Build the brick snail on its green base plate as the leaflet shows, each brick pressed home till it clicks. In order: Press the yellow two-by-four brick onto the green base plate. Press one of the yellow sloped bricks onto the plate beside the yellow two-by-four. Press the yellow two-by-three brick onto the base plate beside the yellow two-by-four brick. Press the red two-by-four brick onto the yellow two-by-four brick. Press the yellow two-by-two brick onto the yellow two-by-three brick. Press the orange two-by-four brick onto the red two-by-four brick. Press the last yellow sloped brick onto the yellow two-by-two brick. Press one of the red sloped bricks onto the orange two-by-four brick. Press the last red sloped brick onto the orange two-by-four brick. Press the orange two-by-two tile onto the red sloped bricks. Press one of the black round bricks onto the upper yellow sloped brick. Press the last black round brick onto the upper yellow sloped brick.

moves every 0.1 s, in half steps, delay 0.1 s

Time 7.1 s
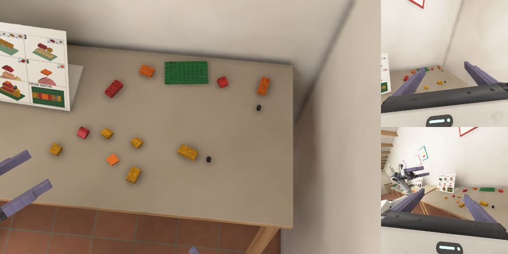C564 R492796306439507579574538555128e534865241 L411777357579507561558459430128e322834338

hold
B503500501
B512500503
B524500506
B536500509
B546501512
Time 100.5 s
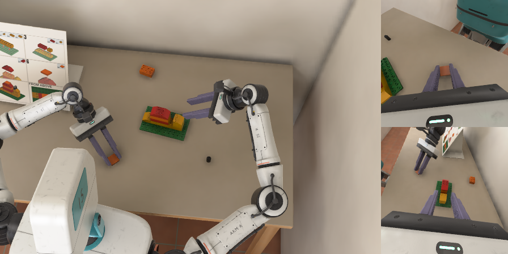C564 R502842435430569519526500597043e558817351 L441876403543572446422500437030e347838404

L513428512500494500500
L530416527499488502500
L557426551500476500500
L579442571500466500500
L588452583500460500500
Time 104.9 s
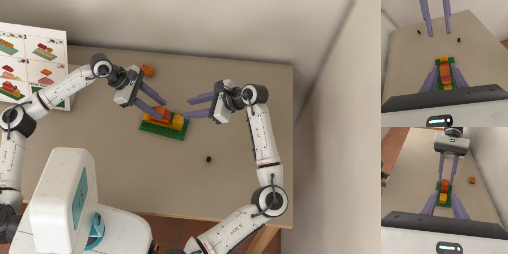C564 R502842435430569519526500597043e558816351 L481856441567572482474500403041e375824412

R549458486 L522440483500494500500
R560450484 L542444466500488500500
R564446482 L563478447501484498500
R562450483 L580514432500478497500
R548460488 L588534428500476497500
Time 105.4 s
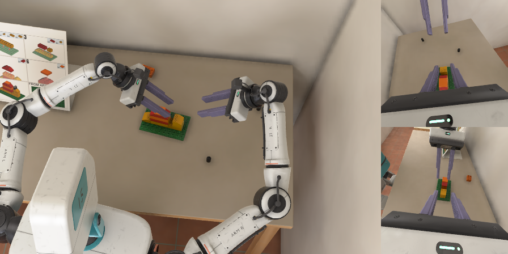C564 R515831431430569519526500597043e559812349 L489845434568572488482500402037e378818412

R533472492 L590534426501476496500
R515486496 L588534425499474494500
L587536427498474496500
L578542435500478497500
L564546445500482497500
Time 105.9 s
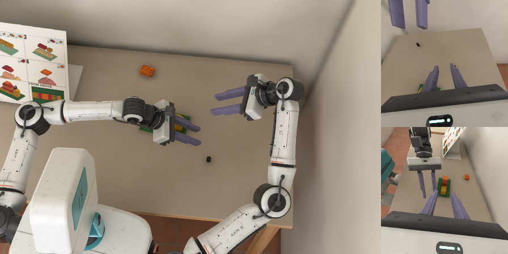C564 R522824429430569519526500597043e558809349 L513854414571570504505500400037e391816411

R500500500 L538548468500488497500
L514544488
L500528500
hold
hold
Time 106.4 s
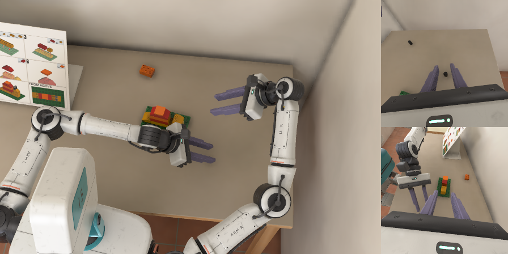C564 R522824429430569519526500597043e558808349 L523865406572569510514500401037e400819409

L500500500
L500504500
L500520500
L499538502
L500544503
L502540501
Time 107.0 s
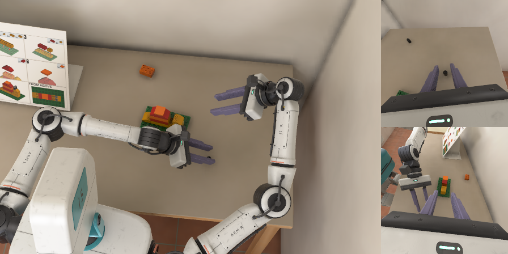C564 R522824429430569519526500597043e558808349 L522870406572569510514500401037e400821409

L500524500501500498500
hold
hold
L501500498500500500462
hold
hold
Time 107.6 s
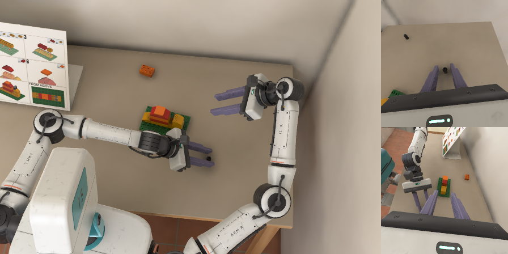C564 R522824429430569519526500597043e558809349 L523875406572569510514500401037e399825409

hold
hold
hold
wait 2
L500476500
L498450503e498466503
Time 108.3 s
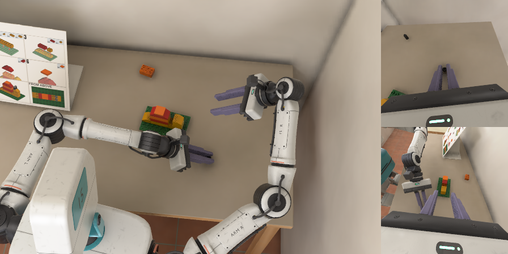C564 R522824429430569519526500597043e558809349 L523875406572569510514500401014e399825409

L484426516499506502500
L470416532499512502500
L449426554500522500500
L430444573500530500500
L419456582500534500500
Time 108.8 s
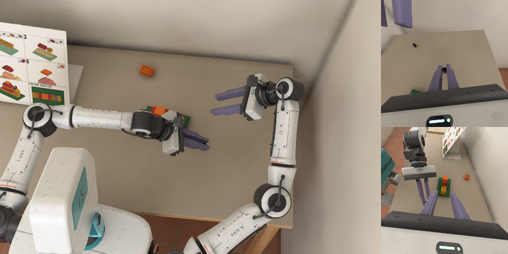C564 R523824429430569519526500597043e558808349 L514855415572569502502500400014e389817411

L419464582500534500500
L428484574500530500500
L439510562500526500500
L463534538502516501500
L487544515
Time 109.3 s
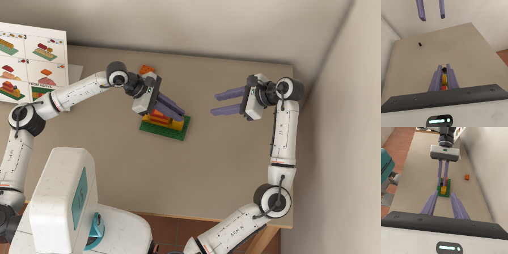C564 R522824429430569519526500597043e558808349 L496850433571568483477500403014e383822412

L499530502
hold
hold
hold
hold
L500504500
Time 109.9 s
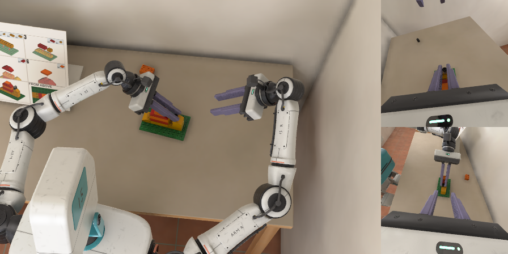C564 R522824429430569519526500597043e558808349 L494856435570569482474500403014e382825412

L497508500
L497510500
L500506500
L501508498
L500510500
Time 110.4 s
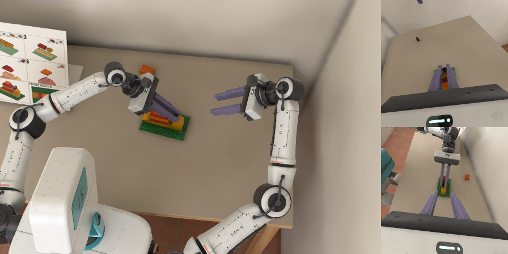C564 R522824429430569519526500597043e558808349 L494858435570569482474500403014e382825412

L498514499
L498518499500500503500
L500500500500500500500
L500502500499500502500
hold
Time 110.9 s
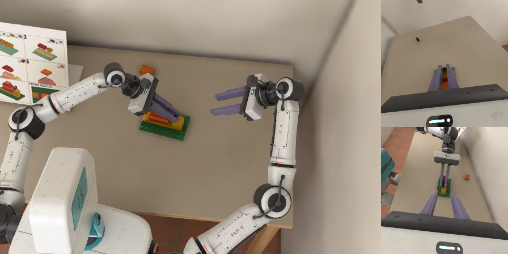C564 R522824429430569519526500597043e558808349 L494858435571568482475500403014e382826412

hold
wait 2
L500492500
L500486500
L503488507
L504498515
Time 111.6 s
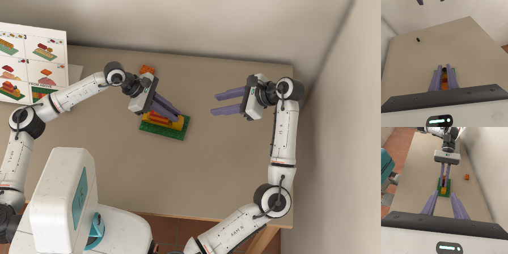C564 R522824429430569519526500597043e558808349 L494857435570569482475500403014e382825412

L503500512
hold
hold
hold
hold
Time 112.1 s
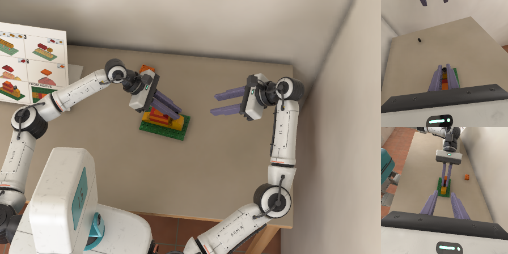C564 R522824429430569519526500597043e558808349 L495856437570569482475500403014e384825412

L498502496499502502500
L496504492
L497506490
L497506490
L498506496
L500506500
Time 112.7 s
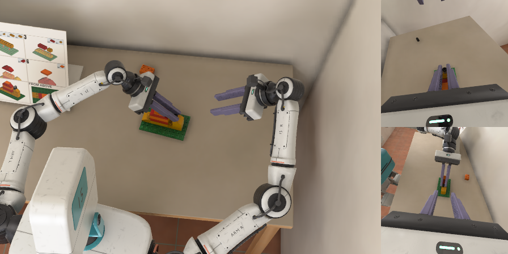C564 R522824429430569519526500597043e558808349 L494857435570569481474500403014e383825412

L500510500
L500512500
L497514500500500503500
L497516500
L497518500
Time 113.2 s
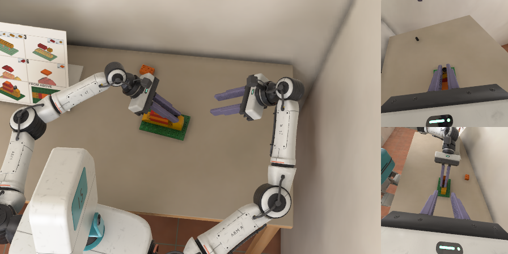C564 R522824429430569519526500597043e558808349 L494859435570569481474500403014e382826412

L500500500500500500500
hold
hold
hold
hold
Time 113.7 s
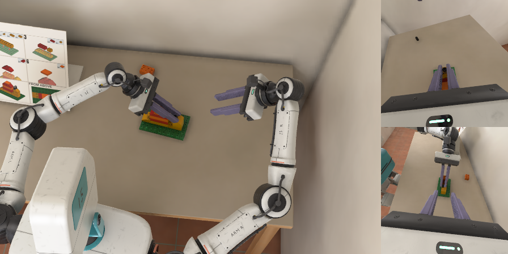C564 R522824429430569519526500597043e558808349 L494859435570569481474500403014e382826412

hold
L500500500499500502512
hold
hold
hold
hold
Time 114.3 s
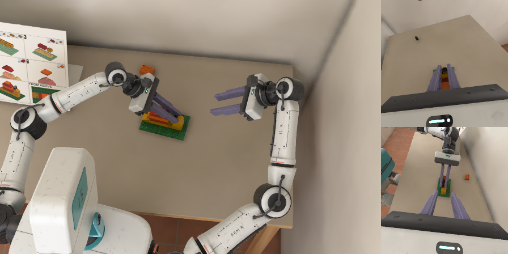C564 R522824429430569519526500597043e558808349 L494859435569569481474499403026e383826412

hold
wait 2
R513510509500512500496 L500478500
R528524523500526500500 L496452502
R546538535500540500500 L477434515502496501500
R559548545500552500500 L452434532502492501500
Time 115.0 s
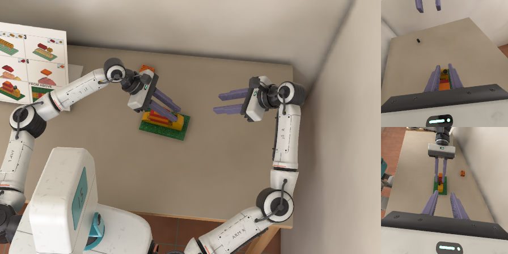C564 R526828433433569528538500593039e560810346 L493852436569569481474499403026e383823412

R569554552500560500500 L422460550502486501500
R575556553500564500500 L401492562500484503500
R576558555500566500500 L398508567499484502500
R578560553502566501500 L405510560499484502500
R579558551503566500500 L427508547500486503500
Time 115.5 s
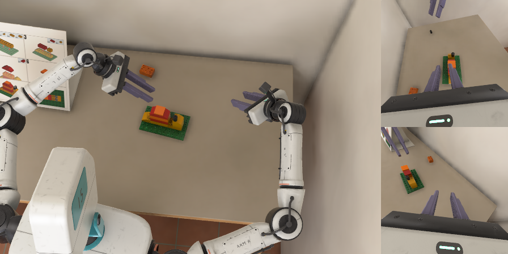C564 R546843447459569559582500557039e567816335 L470846451570571491488500401026e368820412

R578558549501564498500 L451506531500492503500
R573562542500560500500 L476504517
R562566537500552500500 L493502507500498500500
R538560522501532498500e496504509
R516550509501512498500
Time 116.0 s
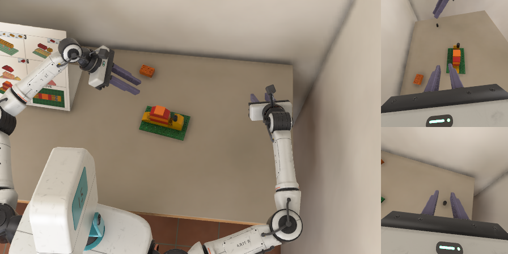C564 R564860458494569572600501507039e567819334 L461847457570571495493500400026e361820410

R506528502
hold
R500500500
hold
R500504500
R501522498500502500500
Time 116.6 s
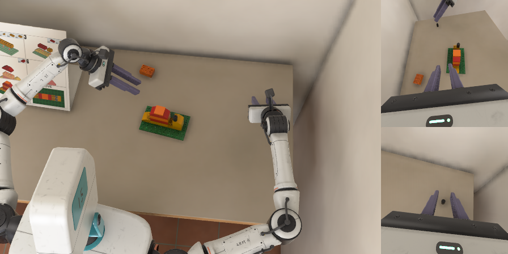C564 R566865458496569573600500505039e567820334 L461847457570571495494500400026e361820410

R501540498
R501546498
R501540498
R500524500
R500508500
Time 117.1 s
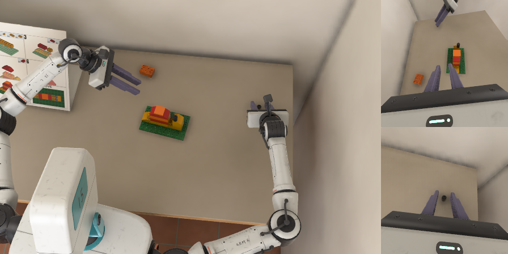C564 R566874458497569573600500504039e567823334 L461847457570571495494500400026e361820410

hold
R500500500500500500462
hold
hold
hold
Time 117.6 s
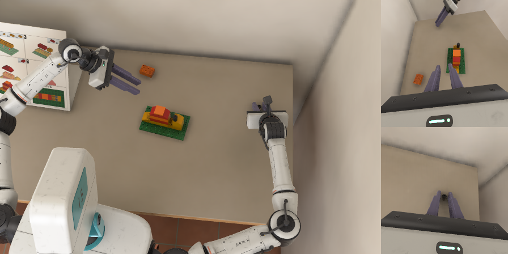C564 R566875458497569573600500504015e567824334 L461847457570571495493500400026e361820410

hold
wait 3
R500480500
R498456499
R485432497
R466422493500504500500
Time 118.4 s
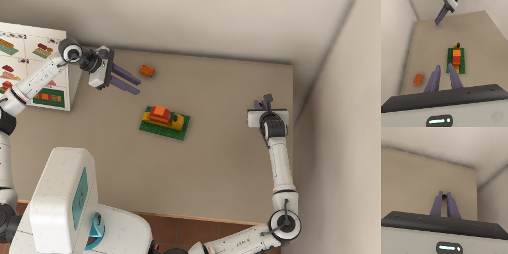C564 R565869458497569573600500504014e567821334 L461847457570571495494500400026e361820410

R433438487498508499500
R405460481498512499500
R392474479499514502500
R389476477499514502500e490478520
R389476477499512502500e484476533
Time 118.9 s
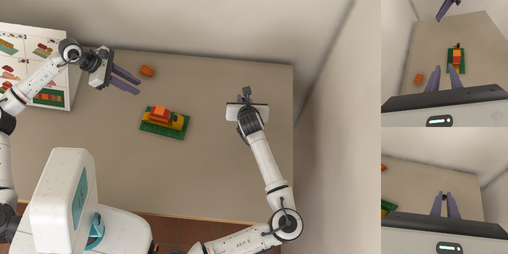C564 R546856454503569572600499496014e567816334 L461847457570571495493500400026e361820410

R389478477500512500500e479474539
R390480478500514500500e470476552
R389478477499514502500
R389476477499514502500
R393482478500512500500
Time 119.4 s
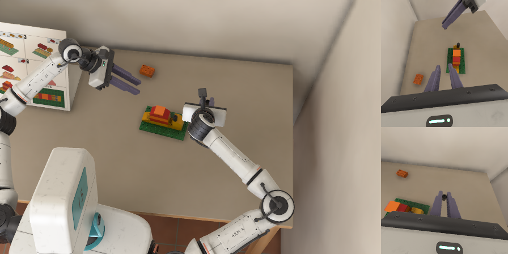C564 R516850448512569572599500483014e560810346 L461847457570571495493500400026e361820410

R408506481500510500500
R428532483500508500500
R460544491500506500500
R485542497e492510511
R498528499
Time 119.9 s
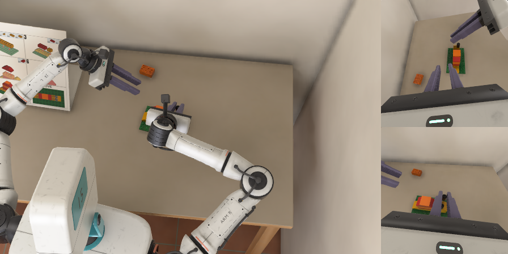C564 R494854443519569570597499474014e548809361 L461847457570571495494500400026e361820410

hold
hold
hold
R498500499
R496502495
R496506492499500502500
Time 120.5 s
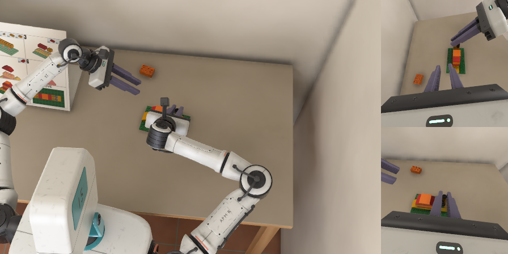C564 R494856443519569570597500474014e548809361 L461847457570571495493500400026e361820410

R497506493
R500506497
R498508499
R500510500
R500512500
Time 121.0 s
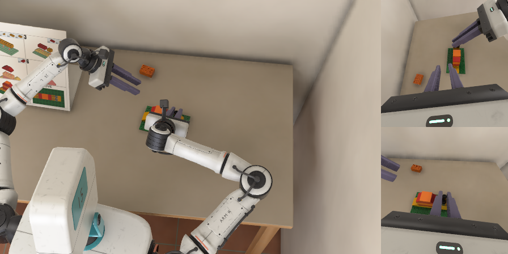C564 R493858442519569570597500474014e548810361 L461847457570571495494500400026e361820410

R501514498
R500518497497498500500
R500520497
R500500500500500500500
hold
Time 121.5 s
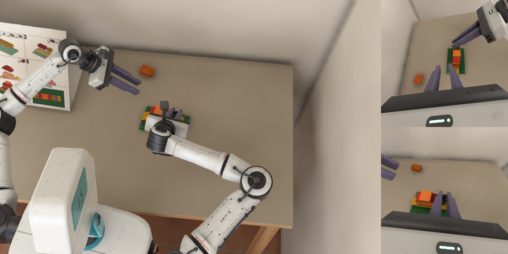C564 R493859442518568571597501475015e548811361 L461847457570571496494500400026e361820410

hold
R500500500
hold
hold
R500500500497500500512
hold
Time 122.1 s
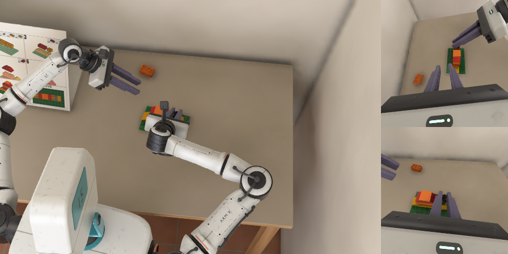C564 R493859442518569570597501474015e548811361 L461847457570571495494500400026e361820410

hold
hold
hold
hold
R500480500 L500480500
R503456500500500500540 L500458500
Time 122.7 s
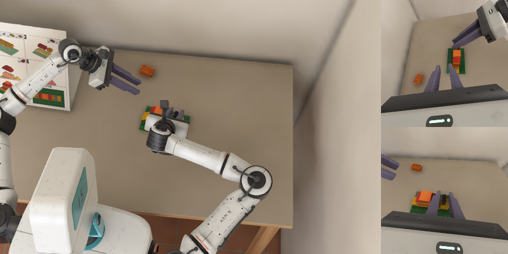C564 R493859442518570570597500474027e548811361 L461847457570571495494500400026e361820410

R509432501500502500540 L500432500
R521416508500504500540 L501414498
R546412515498510499540 L501406498
R568418522497514500540 L500410500
R574428523497514500538e506466482 L502430501
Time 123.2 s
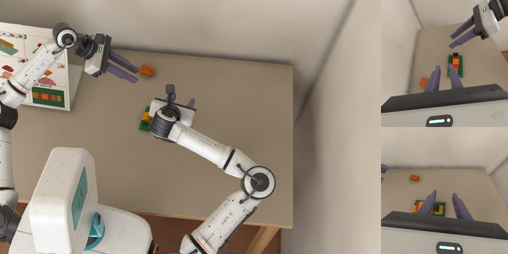C564 R500838444522570568595500469063e549803359 L461826457570571495493500400026e365811410

R571438521497514500500 L502452501
R554452517498512499500 L500476500
R536468511498508499500
R517484507500504500500
hold
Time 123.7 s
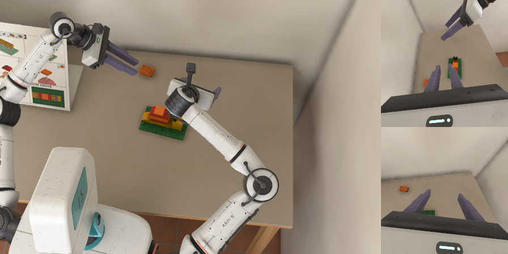C564 R515825448528572564592500460090e549797356 L461817457570571495493500400026e370804410

hold
hold
hold
hold
hold
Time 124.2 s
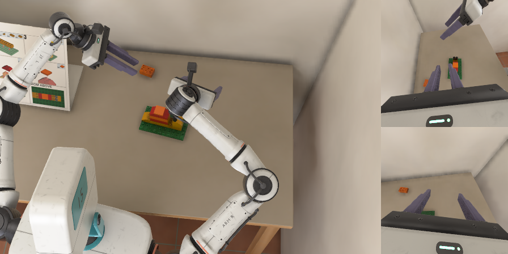C564 R515825449528571564592500460090e549797356 L461817457570571495494500400026e369804410

hold
hold
hold
hold
hold
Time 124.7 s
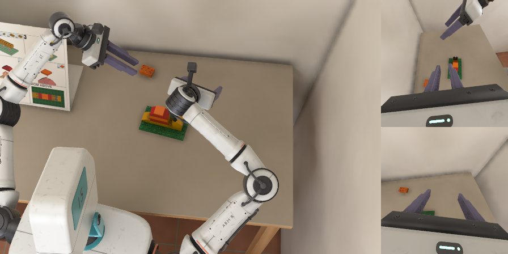C564 R515825449528571564592500460090e549797356 L461817457570571495494500400026e369804410

done
